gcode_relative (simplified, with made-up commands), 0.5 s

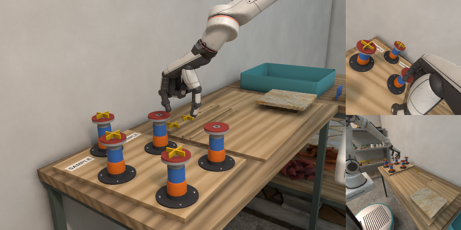R 639 158 1009, 0 2 -100, 99 -11 -1, 47, tips 21 19 176, 21 114 178, 9 62 105, -14 57 94, -30 55 85. Base. Camera 151 1049 1355, 47 -81 -34, -87 -49 -4

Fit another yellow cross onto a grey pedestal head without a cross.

G91 G1 X50.0 Y-109.1 Z-16.0 A-0.1 B-0.1 C-0.3 S47.2
